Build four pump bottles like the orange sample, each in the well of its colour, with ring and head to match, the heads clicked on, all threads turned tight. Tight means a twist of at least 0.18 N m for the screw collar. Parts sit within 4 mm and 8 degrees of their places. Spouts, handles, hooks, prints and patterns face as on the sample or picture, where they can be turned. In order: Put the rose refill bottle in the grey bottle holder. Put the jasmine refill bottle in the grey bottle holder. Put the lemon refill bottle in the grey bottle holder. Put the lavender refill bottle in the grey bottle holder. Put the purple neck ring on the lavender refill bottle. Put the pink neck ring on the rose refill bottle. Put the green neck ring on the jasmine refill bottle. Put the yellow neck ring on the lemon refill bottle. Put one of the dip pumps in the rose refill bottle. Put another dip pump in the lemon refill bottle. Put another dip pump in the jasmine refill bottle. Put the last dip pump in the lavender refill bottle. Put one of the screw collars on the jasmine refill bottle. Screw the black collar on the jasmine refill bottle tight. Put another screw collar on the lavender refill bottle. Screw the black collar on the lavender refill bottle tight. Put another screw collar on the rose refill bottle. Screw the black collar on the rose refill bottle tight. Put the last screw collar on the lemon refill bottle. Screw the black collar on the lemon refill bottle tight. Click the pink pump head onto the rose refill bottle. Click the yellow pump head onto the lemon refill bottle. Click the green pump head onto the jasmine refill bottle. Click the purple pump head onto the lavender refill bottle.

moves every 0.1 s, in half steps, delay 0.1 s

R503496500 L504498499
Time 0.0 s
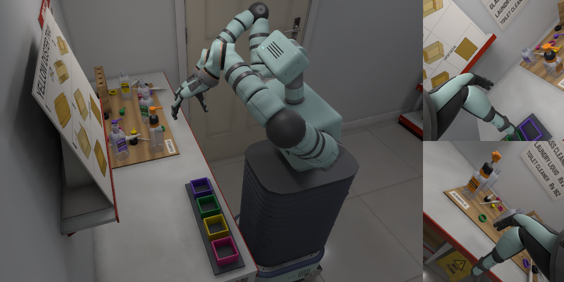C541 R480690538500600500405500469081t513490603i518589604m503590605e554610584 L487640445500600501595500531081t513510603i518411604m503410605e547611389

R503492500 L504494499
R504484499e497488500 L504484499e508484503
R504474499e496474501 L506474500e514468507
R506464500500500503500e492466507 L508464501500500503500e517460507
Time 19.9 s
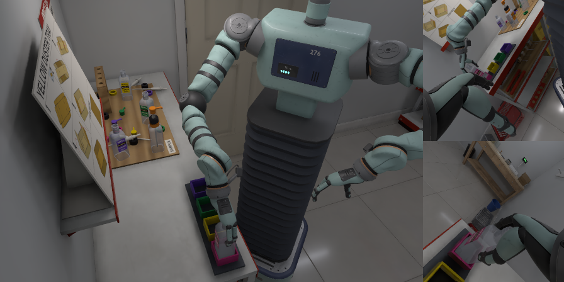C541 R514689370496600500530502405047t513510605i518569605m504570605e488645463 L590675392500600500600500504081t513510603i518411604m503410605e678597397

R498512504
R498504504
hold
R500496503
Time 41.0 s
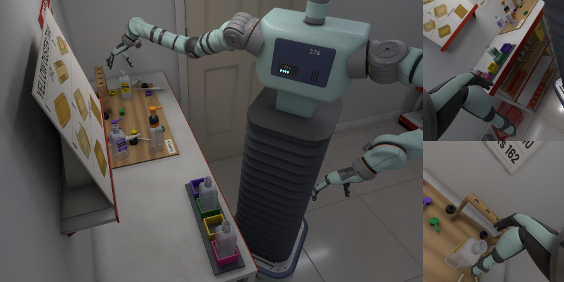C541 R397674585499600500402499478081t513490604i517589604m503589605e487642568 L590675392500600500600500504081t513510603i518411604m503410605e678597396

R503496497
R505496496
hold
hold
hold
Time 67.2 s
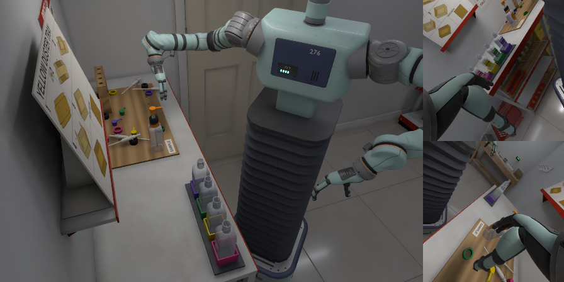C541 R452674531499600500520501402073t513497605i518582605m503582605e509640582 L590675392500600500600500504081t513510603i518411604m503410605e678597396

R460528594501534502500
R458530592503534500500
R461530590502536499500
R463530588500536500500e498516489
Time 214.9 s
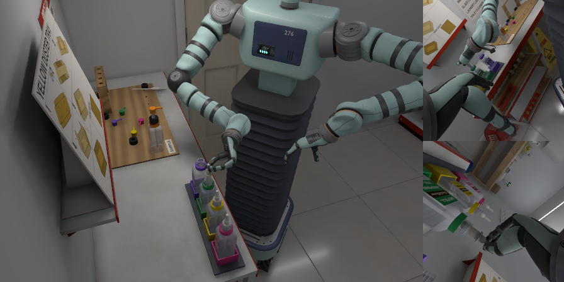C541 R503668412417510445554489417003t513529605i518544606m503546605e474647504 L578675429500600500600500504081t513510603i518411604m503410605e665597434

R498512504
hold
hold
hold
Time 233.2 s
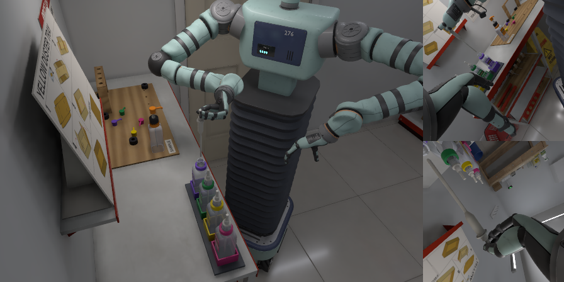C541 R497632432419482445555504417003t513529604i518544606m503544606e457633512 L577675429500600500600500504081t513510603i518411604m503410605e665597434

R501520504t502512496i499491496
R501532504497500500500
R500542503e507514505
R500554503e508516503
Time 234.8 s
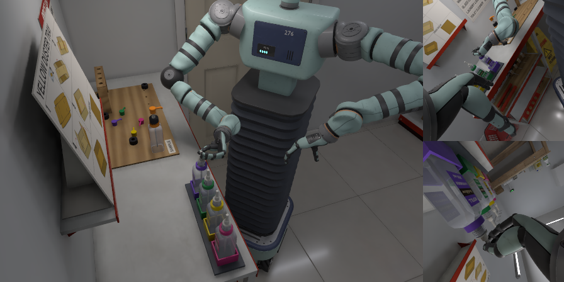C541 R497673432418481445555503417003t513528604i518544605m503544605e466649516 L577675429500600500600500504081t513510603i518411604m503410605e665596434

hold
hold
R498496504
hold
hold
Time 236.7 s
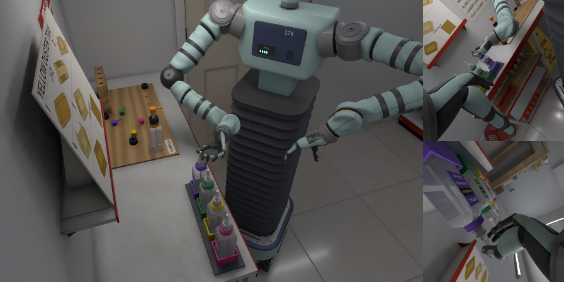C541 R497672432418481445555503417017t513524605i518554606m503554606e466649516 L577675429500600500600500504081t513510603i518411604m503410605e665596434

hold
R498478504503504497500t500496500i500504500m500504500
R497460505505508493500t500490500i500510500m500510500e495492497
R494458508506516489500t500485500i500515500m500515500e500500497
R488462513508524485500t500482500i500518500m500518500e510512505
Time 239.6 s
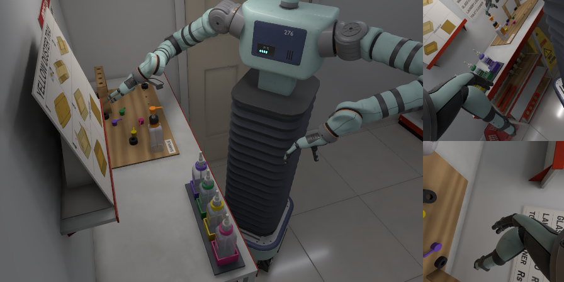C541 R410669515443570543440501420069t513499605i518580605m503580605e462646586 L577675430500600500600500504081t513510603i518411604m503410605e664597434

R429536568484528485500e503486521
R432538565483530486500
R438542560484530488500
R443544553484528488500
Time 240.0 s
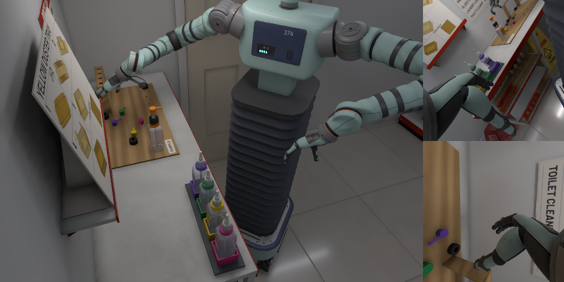C541 R394678530462581544424500434069t513499605i518580605m503580605e463643591 L577675430500600500600500504081t513510603i518411604m503410605e665597434

R452546545482528489500
R461548537481528490500
R470550529481528490500
R479550521482528492500
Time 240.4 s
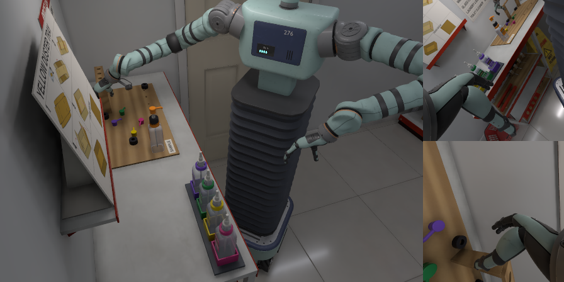C541 R383689540479590538412500453069t513499605i518580605m503580605e463646589 L577675430500600500600500504081t513510603i518411604m503410605e665597434

R489542512485522495500
R497528505489514496500
R501512502494508500500
R503502500
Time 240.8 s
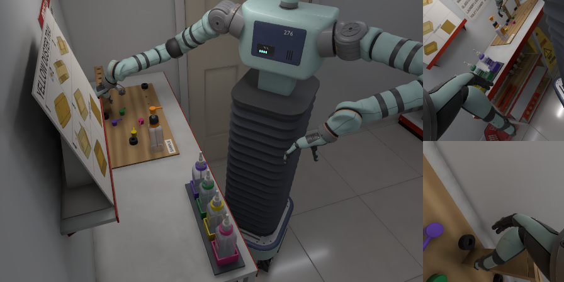C541 R380699543490595530405500468069t513499605i518580605m503580605e464650584 L577675430500600500600500504081t513510603i518411604m503410605e664597434

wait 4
R503496500
hold
hold
R503514500t500503500i500496500m500497500
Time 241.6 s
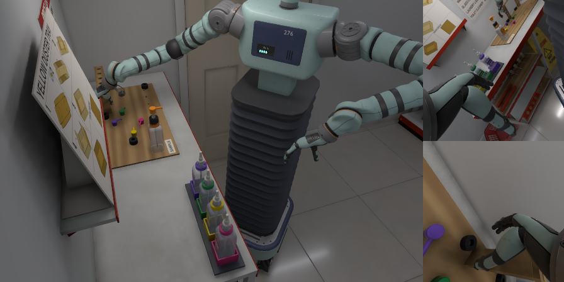C541 R380700543490595530405500470069t513499605i518580605m503580605e464651584 L577675430500600500600500504081t513510603i518411604m503410605e664597434

R503534500t500505500i500493500m500494500
R502544499
R502550499t500505500i500494500m500495500
R502542499t500505500i500494500m500495500
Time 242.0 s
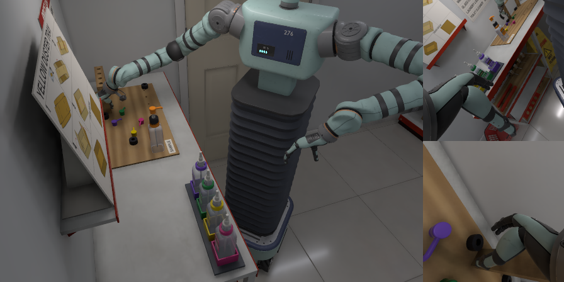C541 R381707543491595530405500470060t513502605i518574605m503575605e465653582 L577675430500600500600500504081t513510603i518411604m503410605e664597434

R503530500i500494500m500495500
R501514502t500504500i500494500m500495500
R501500502t500504500i500495500m500495500
Rt500504500i500495500m500495500
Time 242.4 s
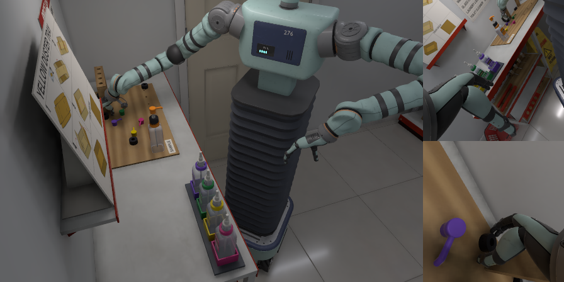C541 R380714543490595530405500470049t513507605i518568605m503570605e465655579 L577675430500600500600500504081t513510603i518411604m503410605e664597434

Rt500504500i500495500m500495500
Rt500504500i500496500m500496500
Rt500504500i500496500m500496500
Rt500504500i500496500m500496500
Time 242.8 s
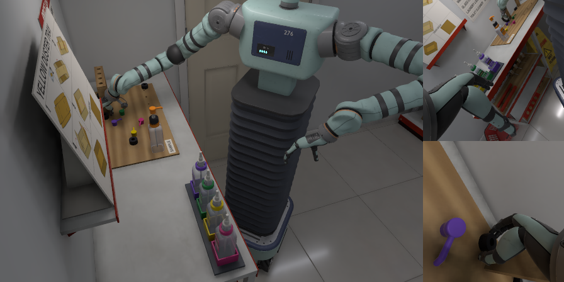C541 R381714543490595530405500470039t513511605i518562605m503564605e465655579 L577675430500600500600500504081t513510603i518411604m503410605e664597434

Rt500505500i500496500m500496500
Rt500505500i500496500m500496500
Rt499500500i500501500m500496500
Rt500499500m500496500
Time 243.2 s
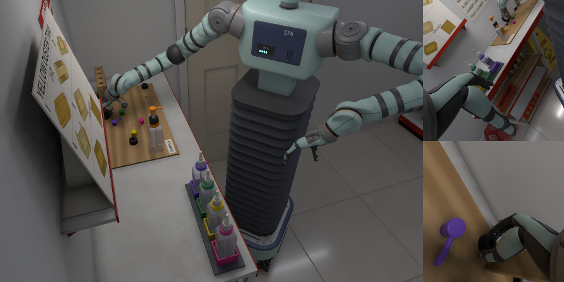C541 R381714543490595530405500470032t513515605i518559605m503560605e465655579 L577675430500600500600500504081t513510603i518411604m503410605e664597434

Rt500501500i499500500m500501500
Rt501509499i499495500m500499500
Rt501516497i499491498m500498499
Rt501514497i500492498
Ri500491498m500495499
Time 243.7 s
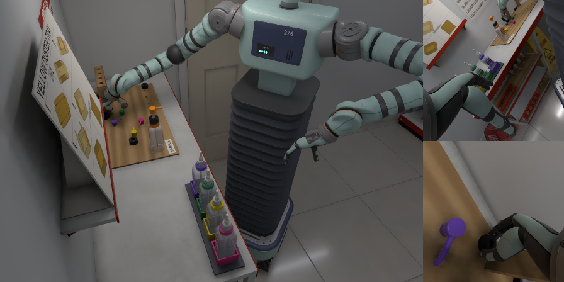C541 R381714543490595530405500470030t513517605i517558606m503559605e465655579 L577675430500600500600500504081t513510603i518411604m503410605e664597434

R501494502t501513498
R503478500499496498500i500490498
R504458499499490498500t501513497m501495498
R507442496500480500500t501514497
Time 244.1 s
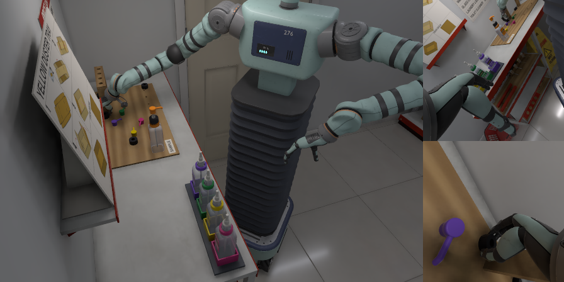C541 R381713543490595529405500468029t513517605i518558605m503558605e465654580 L577675430500600500600500504081t513510603i518411604m503410605e664597434

R513432491500472500500
R522428483500466500500t501517496i499490497m500495498
R530430474500464500500t501518496i499489497m500494498
R539432463499464498500e492456536
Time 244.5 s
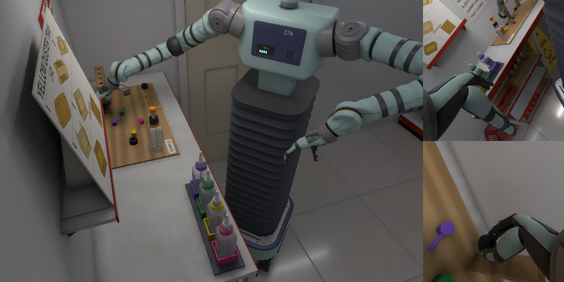C541 R383699540485595527413500450028t513517605i518558605m504558605e464647589 L577675430500600500600500504081t513510603i518411604m503410605e664597434

R546436455499464498500
R552440450500462500500
R558444444500462500500
R564448436499464498500
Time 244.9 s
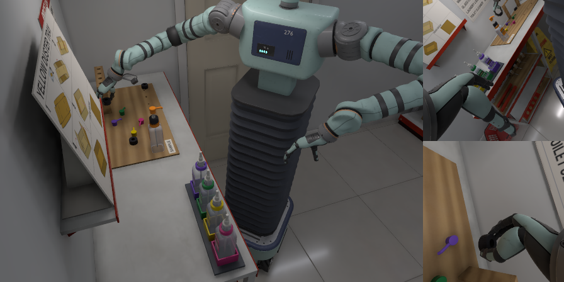C541 R392685530477595522431500428028t513517605i518557605m503558605e463639596 L577675430500600500600500504081t513510603i518411604m503410605e664597434

R568450432499464498500
R571454430499464498500
R572458427499464498500
R573462426499466498500
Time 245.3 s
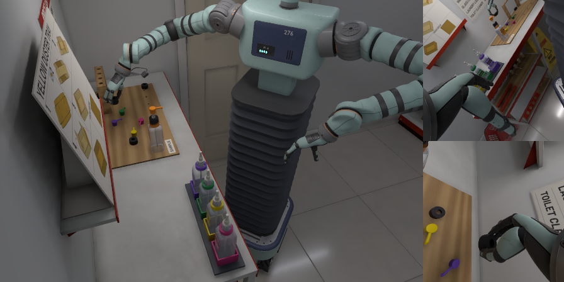C541 R407675515472595515453500412028t512517605i518557605m503558605e460633596 L577675430500600500600500504081t513510603i518411604m503410605e664597434

R575466424499468498500
R575468424499468498500e476498460
R575470424499468498500e475502453
R575474424499468498500e474502446
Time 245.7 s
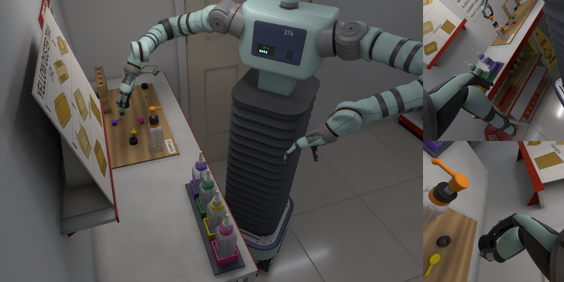C541 R422668498470595507477500403028t512517605i518557605m503558605e454631589 L577675430500600500600500504081t513510603i518411604m503410605e664597434

R576474423499468498500e476506439
R575476421499470498500e479510431
R575478421499470498500e482514425
R576480423499468498500e487518421
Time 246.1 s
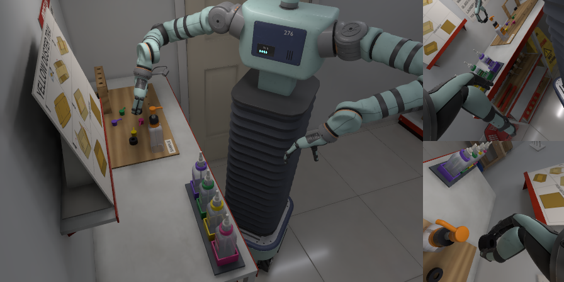C541 R438663481469595500500501400028t512517605i518557605m503558605e449632576 L577675430500600500600500504081t513510603i518411604m503410605e664597434

R576482423499468498500e492520414
R576482423499468498500e497520412
R576484423499468498500
R576486423499468498500
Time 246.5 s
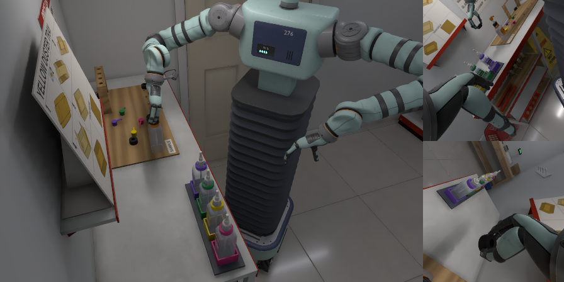C541 R455660463470595493524501403028t512517605i518557605m503558605e447636557 L577675430500600500600500504081t513510603i518411604m503410605e665597434

R576488423499468498500
R576490423497466500500
R575492424497464500500e529512408
R573492426499464498500t502517496e534510412
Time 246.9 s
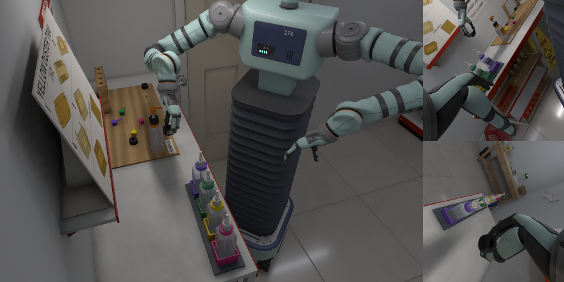C541 R471658445473595486548500412028t512517605i518557605m503558605e449638536 L577675429500600500600500504081t513510603i518411604m503410605e665596434

R570494428499464498500e537502415
R567496434500464500500e538498422
R561498439500464500500
R553498445497462500500
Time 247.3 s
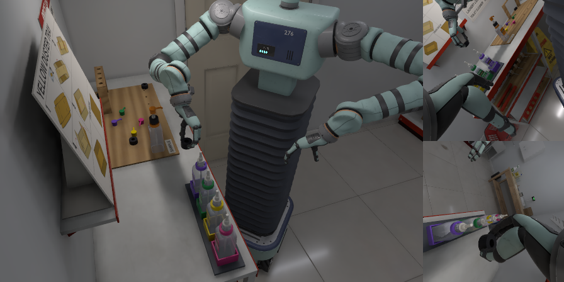C541 R487657428478595479570501429028t513517605i518557605m503558605e457638517 L577675429500600500600500504081t513510603i518411604m503410605e665596434

R547500454497462500500
R541502462499464498500
R533502468499464498500
R523504477499466498500
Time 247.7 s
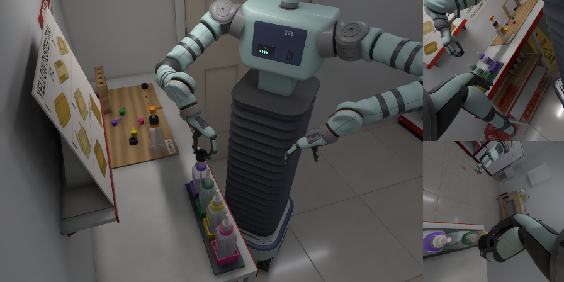C541 R498658416485595474588500452028t513517605i518557605m503558605e465636504 L577675429500600500600500504081t513510603i518411604m503410605e665596434

R515506484498468501500
R509504492498474501500
R504500499499480498500
hold
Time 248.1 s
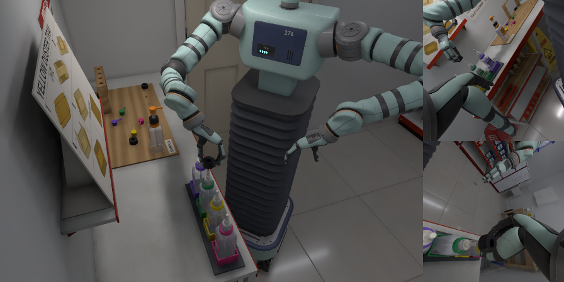C541 R502660412492595471597500475028t513517605i518557605m503558605e470634497 L578675429500600500600500504081t513510603i518411604m503410605e665596434

R498498504
R498498504
hold
hold
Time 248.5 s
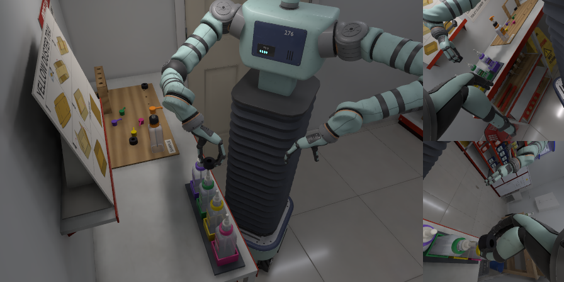C541 R502660411494595470598499479028t513517605i518557605m503558605e471634497 L578675429500600500600500504081t513510603i518411604m503410605e665596434

hold
R498498504
R497498505
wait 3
R498510504494500502500
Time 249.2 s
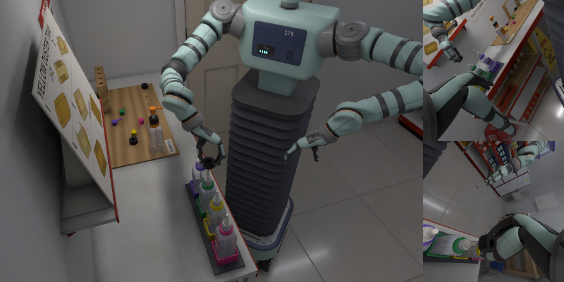C541 R502660412494595470598499479028t513517605i518557605m503558605e471634497 L577675429500600500600500504081t513510603i518411604m503410605e665596434

R498524504486500505500
R500528506480500504500
R498528507480500504500
R498528507487500503500
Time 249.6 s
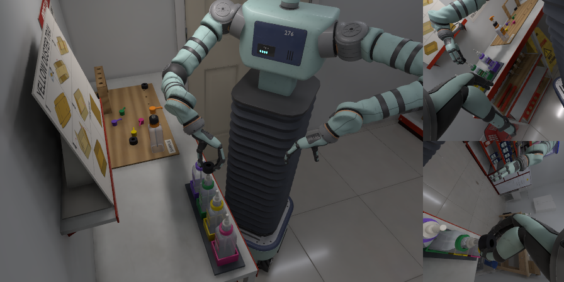C541 R502666412491591460598500479028t513517605i518557605m503558605e471639501 L578675429500600500600500504081t513510603i518411604m503410605e665596434

R500526506
R501524504
R501522507
R501516507
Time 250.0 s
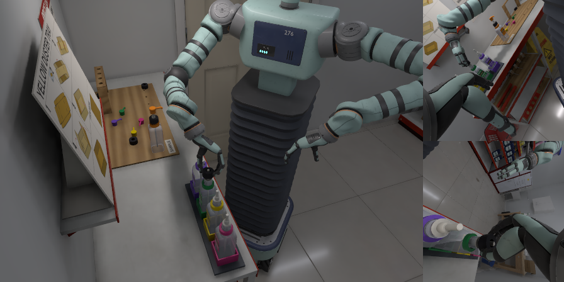C541 R502672412490589456598500479028t513517605i518557605m503558605e471644504 L577675429500600500600500504081t513510603i518411604m503410605e665596434

R500510503
R498504501
R497502500504500499500
R497500497516500497500
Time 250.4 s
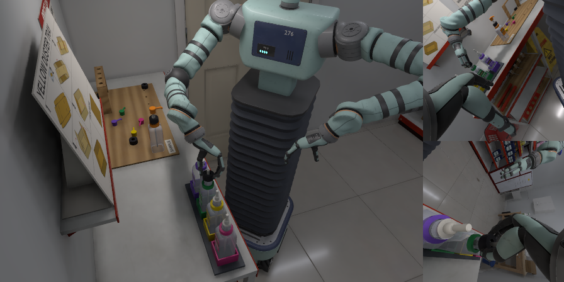C541 R502675412490590457598500479028t513517605i518557605m503558605e472645505 L577675429500600500600500504081t513510603i518411604m503410605e665596434

R499500496524500495500
R499504498520500496500
R498506501510500499500
hold
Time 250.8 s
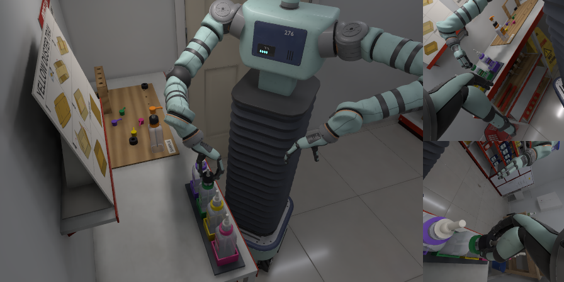C541 R502676412493595470598500479028t513517605i518557605m503558605e474641499 L578675429500600500600500504081t513510603i518411604m503410605e665596434

R498498504
hold
hold
hold
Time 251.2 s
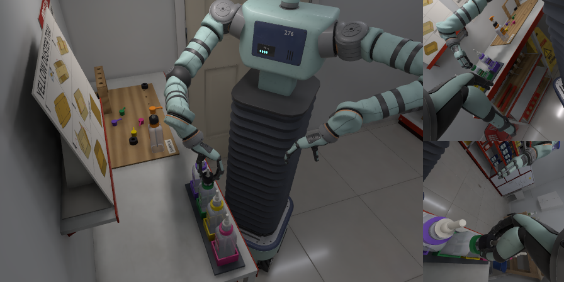C541 R502676412493595470598501479028t513517605i518557605m503558605e474640499 L578675430500600500600500503081t513510603i518411604m503410605e665596434

Rt501512498i499492498m500496499
Rt500504500i500498500m500499500
Rt500499500i500501500m500501500
Rt500499500i500502500m500502500
Rt500498500i500502500m500502500
Rt500498500i500502500m500503500
Rt500494500i500508500m500506500
Rt500496500i500507500m500506500
